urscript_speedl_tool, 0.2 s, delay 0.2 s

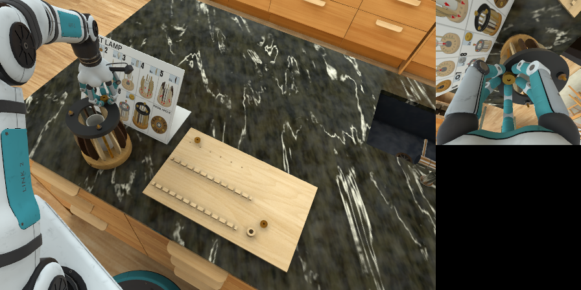R -321 725 652, -1 100 -1, -77 -1 -64, 30, tips 0 -23 146, 22 -7 147, 13 19 146, -14 18 146, -22 -8 147. Base. Camera 954, 6 83 55, 100 -7 0

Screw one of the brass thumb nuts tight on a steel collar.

speedl(in_tool([0.001, -0.002, 0.001, 0.00, -0.02, -1.37]), a=5)
rq_move(222)
set_thumb([0.000, 0.008, -0.004])
set_index([-0.012, 0.005, -0.004])
set_middle([0.000, -0.005, -0.005])
set_ring([0.005, -0.005, -0.005])
set_little([0.006, 0.001, 0.000])
set_base([0.000, 0.000, 0.00])
